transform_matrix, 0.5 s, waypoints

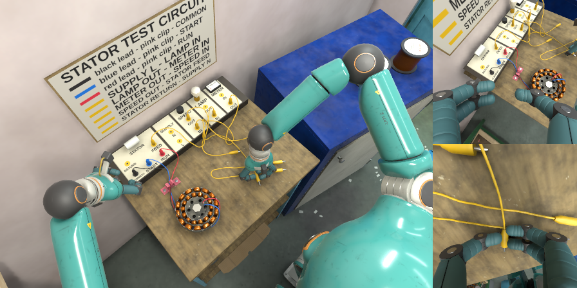R 424 -100 2, -9 5 -100, -46 -89 0, 6, tips 0 -13 129, 12 10 131, -12 10 130. L 637 214 216, 23 -46 -86, -92 -39 -4, 29, tips 0 24 130, 12 -23 131, -12 -22 131. Base. Camera 253 241 942, 34 -32 -88, -73 -68 -3
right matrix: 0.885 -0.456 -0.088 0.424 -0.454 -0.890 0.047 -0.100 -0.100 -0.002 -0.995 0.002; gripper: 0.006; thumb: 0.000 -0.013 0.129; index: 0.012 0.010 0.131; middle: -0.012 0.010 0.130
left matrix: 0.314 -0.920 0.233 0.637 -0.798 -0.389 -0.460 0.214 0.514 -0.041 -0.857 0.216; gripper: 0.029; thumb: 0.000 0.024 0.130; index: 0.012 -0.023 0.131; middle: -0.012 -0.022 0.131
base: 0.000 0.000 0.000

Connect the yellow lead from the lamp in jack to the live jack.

right matrix: 0.882 -0.462 -0.089 0.424 -0.460 -0.887 0.048 -0.100 -0.101 -0.001 -0.995 0.027; gripper: 0.000; thumb: 0.000 -0.008 0.127; index: 0.012 0.007 0.129; middle: -0.012 0.005 0.128
left thumb: 0.000 0.023 0.130
